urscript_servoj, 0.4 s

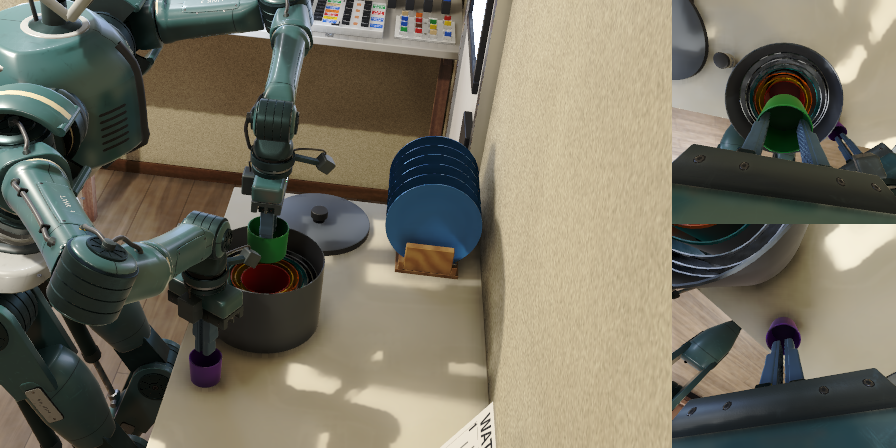R joints 96 59 -121 134 -107 69 -162, 303 -217 72, 0 0 -100, 87 -50 0, 5. L joints 103 6 -103 98 -78 78 -91, 374 -50 180, -1 1 -100, 0 -100 -1, 39. Torso joints 410. Base. Camera 518 -1336 1081, -2 83 -56, 99 8 8
servoj([1.6691, 1.0294, -2.1164, 2.3460, -1.8725, 1.2080, -2.8341]) # right
rq_move(244) # right
servoj([1.8017, 0.1025, -1.7952, 1.7125, -1.3556, 1.3531, -1.5821]) # left
rq_move(165) # left
set_torso([0.410])
set_base([0.000, 0.000, 0.0000])

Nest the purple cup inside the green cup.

servoj([1.6180, 1.0092, -2.1388, 2.3154, -1.9320, 1.1709, -2.8194]) # right
rq_move(238) # right
servoj([1.7265, 0.0789, -1.8844, 1.7016, -1.4389, 1.2625, -1.5653]) # left
rq_move(157) # left
